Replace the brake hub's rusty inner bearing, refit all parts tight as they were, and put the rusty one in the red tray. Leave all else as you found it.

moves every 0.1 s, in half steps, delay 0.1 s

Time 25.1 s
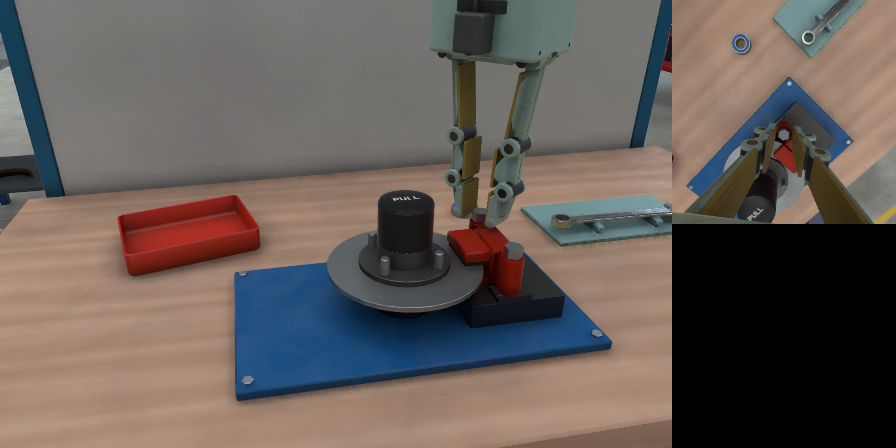C526 R538564396499600500571500430028e491407316

R500500500500558500500
R500500500500578500500
R500500500500582500500
R500500500500582500500
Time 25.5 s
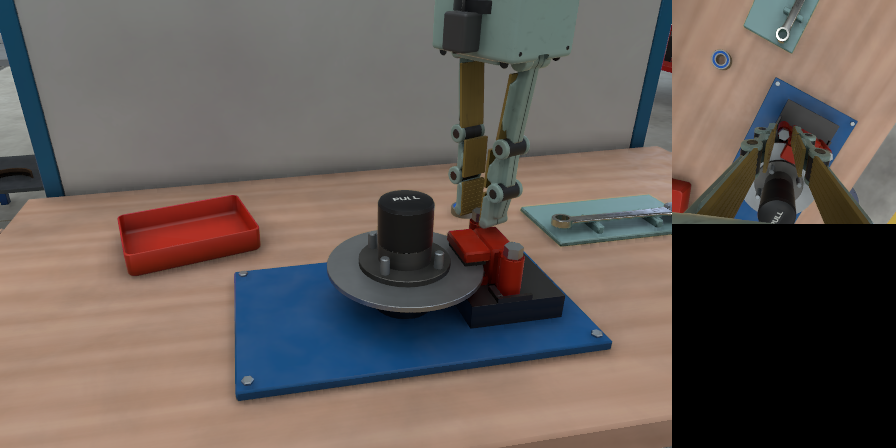C526 R538564396499600500534500406028e491407316

R500500500499582499500
R500500500499582499500
R500500500500582500500
R500500500500582500500
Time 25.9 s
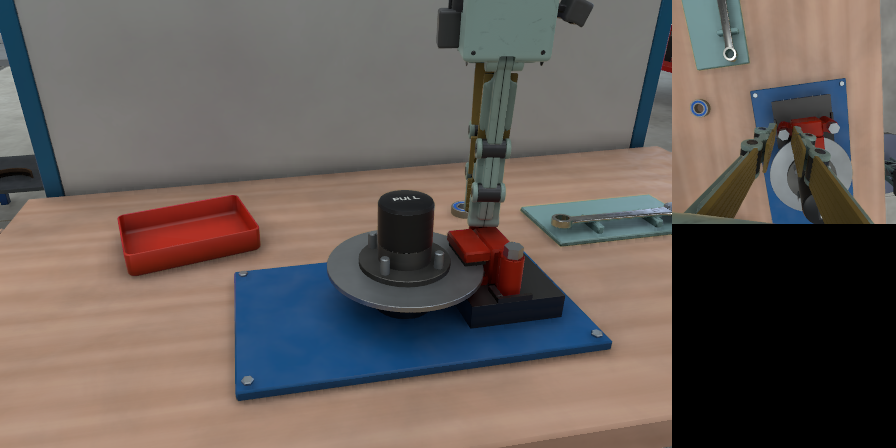C526 R538564396500600500474500404028e491407316

R500500500500582500500
R499500501500582500500
R500500500500582500500
R500500500500582500500
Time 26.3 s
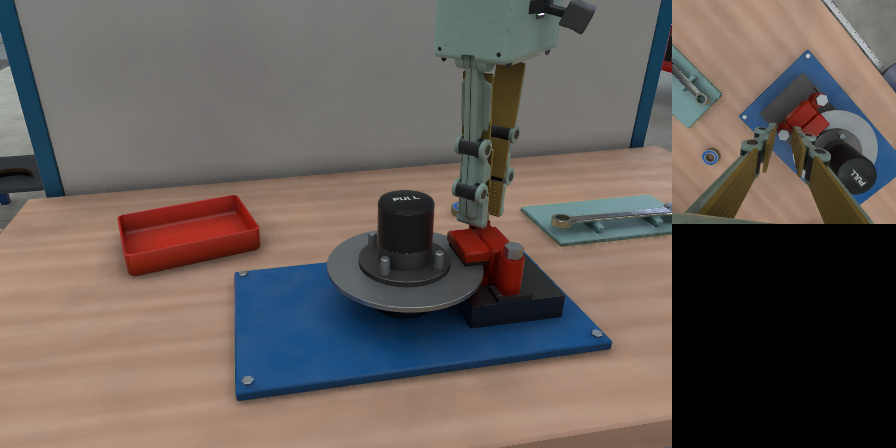C526 R539564396500600500422500437028e491407316

R500500500500582500500
R500500500500582500500
R500500500500582500500
R500500500500582500500
